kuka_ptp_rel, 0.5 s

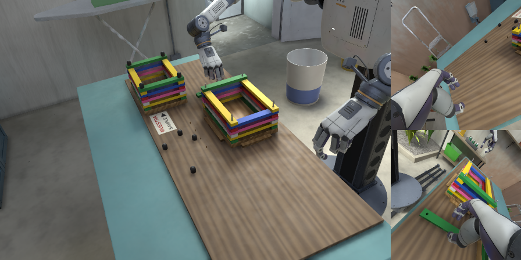R joints 60 78 -75 102 117 -63 -73, 438 -340 64, 0 0 -100, 9 100 0, 37, tips 15 21 124, 24 73 126, 6 73 125, -10 40 66, -21 39 60. L joints 94 79 -92 128 65 -65 49, 480 300 188, 0 0 -100, -99 11 0, 40, tips 15 -19 124, 24 -74 125, 6 -74 126, -10 -40 66, -21 -39 59. Torso joints 672. Base. Camera 999 694 756, -31 -72 -63, -88 46 -10

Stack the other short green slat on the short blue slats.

R: PTP_REL {A1 -2.57, A2 -1.27, A3 -0.75, A4 -1.64, A5 -0.17, A6 2.40, A7 -2.49}
R: GRIP(36.8)
L: GRIP(40.1)
